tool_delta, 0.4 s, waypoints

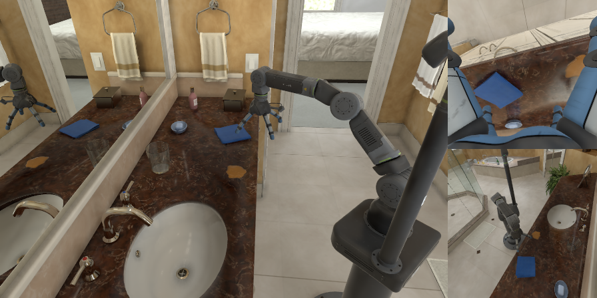R 146 680 1218, 0 100 0, -91 0 -40, 150, tips 0 -112 128, 113 0 130, 0 113 130, -113 0 130. Camera 1684, -1 54 84, 100 3 0

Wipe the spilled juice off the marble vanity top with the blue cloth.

R478499521500500491500t500503504i496500504m500496504r504500504
